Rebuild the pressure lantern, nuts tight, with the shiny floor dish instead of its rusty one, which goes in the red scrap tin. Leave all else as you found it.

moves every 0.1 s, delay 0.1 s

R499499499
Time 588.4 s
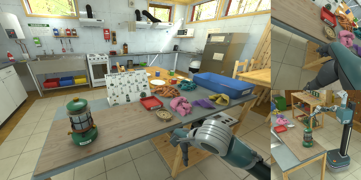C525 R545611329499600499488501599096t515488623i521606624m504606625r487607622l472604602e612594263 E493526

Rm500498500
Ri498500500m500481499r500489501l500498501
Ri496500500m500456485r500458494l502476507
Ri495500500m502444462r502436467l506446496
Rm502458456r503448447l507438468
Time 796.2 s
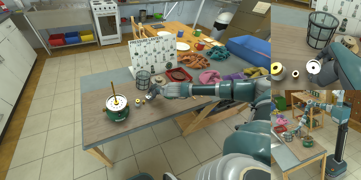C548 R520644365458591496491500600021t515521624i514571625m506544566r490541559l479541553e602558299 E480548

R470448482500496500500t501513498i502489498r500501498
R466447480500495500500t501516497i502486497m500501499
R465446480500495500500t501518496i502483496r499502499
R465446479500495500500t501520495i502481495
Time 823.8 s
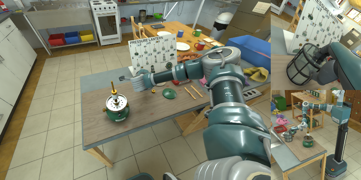C548 R509628388510592538523461589019t515528624i524562625m506562625r490540566l478539560e568553325 E480548

R500499501i500496500m500496500
Ri500496500m500496500
Ri500496500m500495500
Ri500496500m500495500
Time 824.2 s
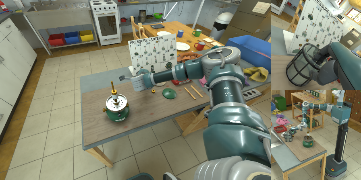C548 R509628389510592538523461589014t515528624i524557625m506557625r490540566l478539560e568553325 E480548

Ri500496500m500495500
Ri500495500m500496500
Rt501506499i499498499m500498499
Rt500501500i500499500m500499500
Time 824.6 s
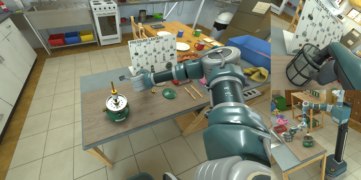C548 R509628389510592538523461589009t515528624i524552625m506551625r490540566l478539560e568553325 E480548

Rt500505500i500499500
hold
Rt500504501
Rt501508498i499496499m500496498
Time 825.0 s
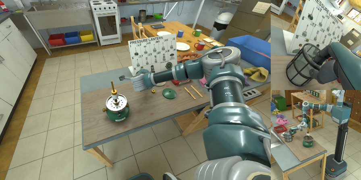C548 R509628389510592538523461589004t515532624i524551625m506551625r490540566l478539560e568553325 E480548

Rt503529488i496487494m499486492r500501498l501500498
Rt507545473i494478487m498478485r500500497
Rt508548467i493475484m497476482r500500497l501500497
Rt508547468i494475485m498475482r500500497
Ri493474485m497474481r500500497l501500497
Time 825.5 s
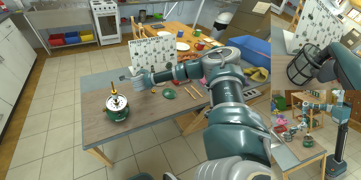C548 R509629389510592538523461589000t516537623i522549624m506550625r490540564l479539557e568553325 E480548

Rr500500497
Rr500500497l500500498
Ri492475485r500501497l500500498
hold
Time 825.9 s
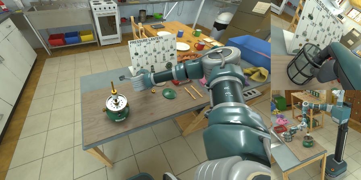C548 R509628389510592538523461589000t516536623i523548625m506549625r490540560l479539554e568553325 E480548

Rr500501498l500501498
R500492499
R500480498e503487498
R498465497t507547468i492476485r500501499l500501499e507480496
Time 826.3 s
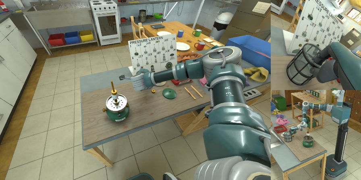C548 R509627389510592538523461589000t516536623i523548625m506549625r490541558l479540552e568553325 E480548

R496454495
R495449491
R493450487r499501499l500501499
R490451483500499500500
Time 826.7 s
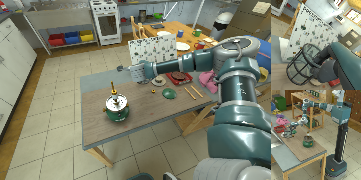C548 R508611387510592538523461589000t516536623i523548625m506549625r490542557l478541551e571544323 E480548

R486450478499497500500
R481448470499496500500
R476448462499495500500
R472450456499495500500e493471495
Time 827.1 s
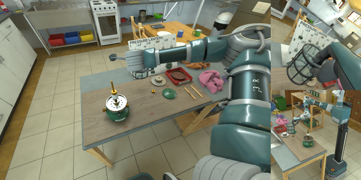C548 R502588377508593537520462590000t515536623i523548625m506549625r490542556l478542551e573535320 E480548

R470452452499495500500
R469453450499495500500
R468453449499495500500
R468453449499495500500
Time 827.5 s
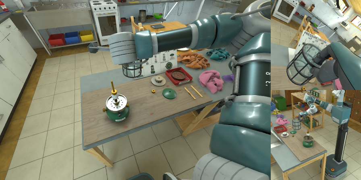C548 R490569358505593536513463592000t515536623i523548625m506549625r490542556l478542551e568524318 E480548

R467453448499495500500e474462490
R470459452499495500500e475458483
R474469459499495500500e480460479
R481486469499496500500e484472483
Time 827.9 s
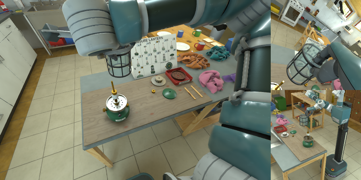C548 R478552339502593535506464593000t515536623i523548625m506549625r490542556l478542551e558508314 E480548

R488502481e488486493
R493514490
R496519495
R498516496
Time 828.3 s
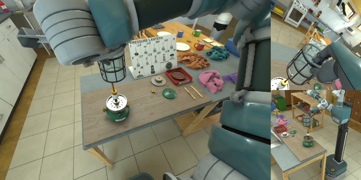C548 R474552332501594535504465594000t515536623i523548625m506549625r490542556l478542551e552501311 E480548

R499508497
hold
hold
hold
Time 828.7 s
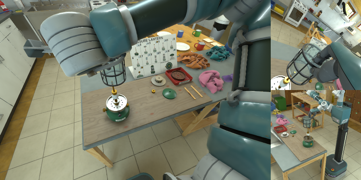C548 R474557331501594535504465594000t515536623i523548625m506549625r490542556l478542551e551502312 E480548

R493508497500500500500
R488520495499500501500
R489535495
R495544497500500500500t506546469i492477486r500501500
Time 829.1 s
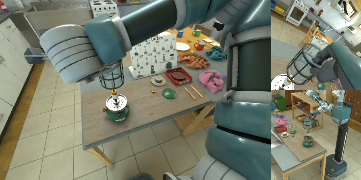C548 R472561331501594534504466594000t515536623i523548625m506549625r490542556l478542551e547503314 E480548

R500550499
R500550499
R499550498e481522514
R499547498
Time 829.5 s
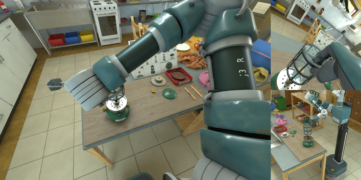C548 R471583330501594533504467594000t515536623i523548625m506549625r490543556l478542551e540512320 E480548

R499538498
R500526498
R500513498
hold
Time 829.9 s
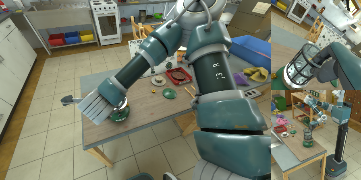C548 R471597330501594533504467594000t515536623i523548625m506549625r490543556l478542551e533520324 E480548

R499499499
hold
hold
hold
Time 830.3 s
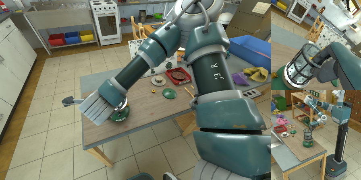C548 R471598330501594533504467594000t515536623i523548625m506549625r490543556l478542551e533521324 E480548

R500501497
R501503497
R501504498500500500500
R500504500i492477486m497474480
R500505500
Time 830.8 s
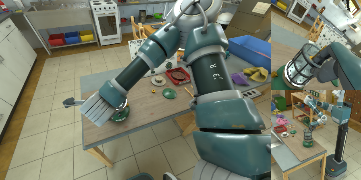C548 R471599330500594533504467594000t515536623i523548625m506549625r490543556l478542551e533521325 E480548

R500505499
R499506497
R499506496
R499504497
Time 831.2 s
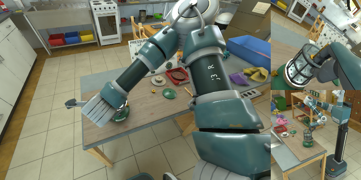C548 R471602330500594533504467594000t515536623i523548625m506549625r490543556l478542551e532523325 E480548

hold
hold
hold
R499500498t502526488i496488494m498486491
Rt500499500i500499500m500499500
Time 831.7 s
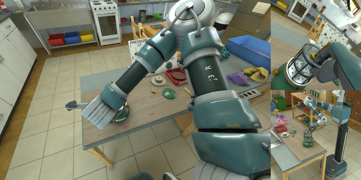C548 R471603330500594533504467594000t515536623i523548625m506549625r490543556l478542551e531524326 E480548

Ri500501500m500501500
Rt500500499i499502500m500501500
Rt500500499i499502499m500502499
Rt500499499i499503499m500502499
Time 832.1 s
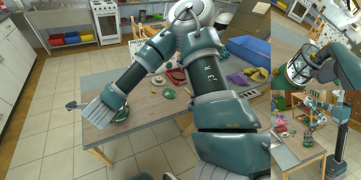C548 R471603330500594533504467594002t515533624i524549625m507551626r490543556l478542551e531524326 E480548

Rt500494500i500513500m499511499r500498503l500499503
Rt500494501i500512501m499510500r500499503
Rt500497501r500498506l501498506
Rt500500501m500503501l500499504
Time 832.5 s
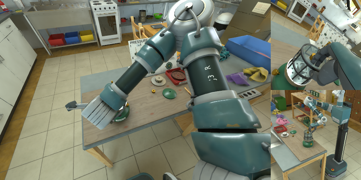C548 R471603330500594533504467594012t515529623i524556624m506557624r490542558l478541552e531524326 E480548

R500493499t500503501l500500503
R500481499t500504500r500500502l500500502
R501469497r500500502
R504460493t500503500r500500502
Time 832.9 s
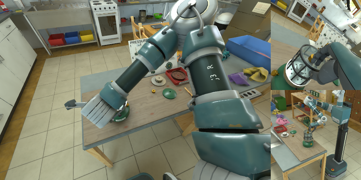C548 R471601330501594533504467594019t515528624i523562625m506562625r490541563l478540557e532522325 E480548

R511464489t500494500i500507500m500507500r500500502l501500501
R521477486499500500500t500488500i500512500m500512500
R528496497498499500500t500483500i500517500m500516500
R531511519497498500500t500482500i500518500m500517500r500499501l500499501
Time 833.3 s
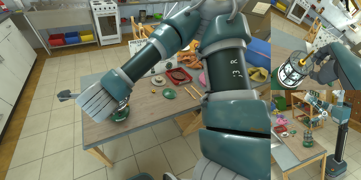C548 R476587326500594533504467594027t515526624i523568625m506568625r490541565l478540559e541514321 E480548

R534522538495498500500t500483500i500517500m500516500
R537528548494498499500m500511500e563524492
R538529551495498499500i500505500e561530489
R538529551495498500500e557540487
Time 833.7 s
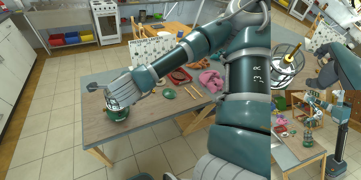C548 R490594339500597526502474597068t515506624i524589625m506588625r490540566l478539560e563521319 E480548

R539530552495498500500e553546485
R540530552495498500500e544539483
R540529552495498500500e532530484
R539529552495497500500e522528488
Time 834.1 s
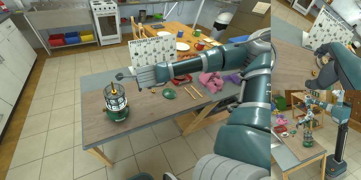C548 R505607360499598518499482598071t515504624i524590625m506590625r490540566l478539560e584537314 E480548

R539529553495497499500
R540530553495498499500
R539529553496498500500
R539529553496498500500e494517507
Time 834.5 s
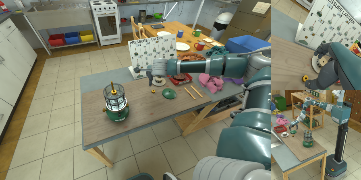C548 R521620382500600510495490599071t515504624i524590625m506590625r490540566l478539560e590545311 E480548

R537527550496498500500e487515512
R534526546496498500500
R526519538497498500500
R519513527498499500500
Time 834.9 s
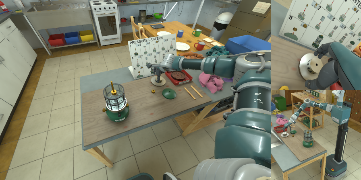C548 R537632402500600502492498600071t515504624i524590625m506590625r490540566l478539560e585550315 E480548

R510507515
R504502506
hold
R498498499
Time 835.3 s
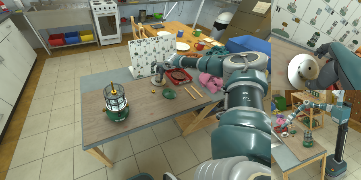C548 R543636410500600500491500600071t515504624i524590625m506590625r490540566l478539560e581553318 E480548

R498499499500500500500
hold
R499499498
hold
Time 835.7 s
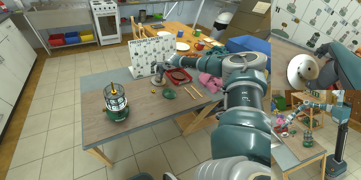C548 R543636410500600500491500600071t515504624i524590625m506590625r490540566l478539560e581553318 E480548

R499500498
R500508498
R500517497t500504500i500496500m500497500
R500521497t500509500i500491500m500492500
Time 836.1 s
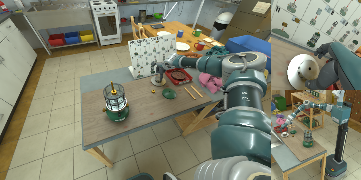C548 R542637410500600500491500600071t515504624i524590625m506590625r490540566l478539560e580554318 E480548

R500518498t500513500i500487500m500488500
R499510498t500512500i500488500m500488500
R499503498t500502500i500499500m500499500
Rt501508499i500498500m500500499r500501498l501501498
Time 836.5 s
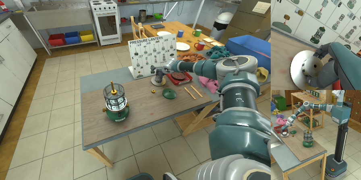C548 R543644410500600500491500600052t515512624i524580625m506579626r490540566l478539560e579557319 E480548

Rt502515498i499495499m500497498r500500497
R499500498t501516498i499493499m500494498r500500497l501501497
Rt501518498i499489499m500491499r500500497
R499497498r500500497l500500498
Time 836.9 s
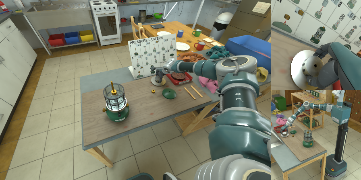C548 R543644410500600500491500600051t515514624i524581625m506580625r490540564l479540557e579557319 E480548

R498487498r500500497l500500498
R497474496r500500497l500500498
R490461487l500501498
R481456476t502518497r500501497l500501498
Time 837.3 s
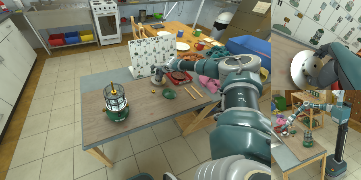C548 R542640409500600500491500600051t515513624i524580625m506579625r490540560l479540555e580555318 E480548

R470454465e515478488
R463455457m500493498r500501498l500501498e513479488
R459456453e510483490
R459457452e507485492
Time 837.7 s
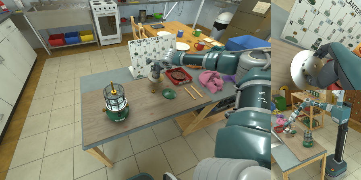C548 R532622397500600501491499600051t515514624i524580625m506579625r490541558l478541552e587546313 E480548

R459457452r500501499l500500499e501483496
R459457452e498482498
R458456452e493480501
R458456452e487478504
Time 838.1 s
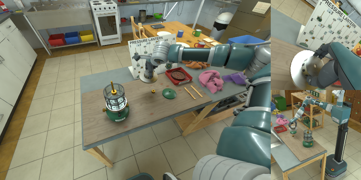C548 R516604378500600501491499600051t515514624i524580625m506579625r490542556l478542551e589539311 E480548

R458456452e484476505
R459457452e480474506
R461459455e478473506
R465463460e477474505
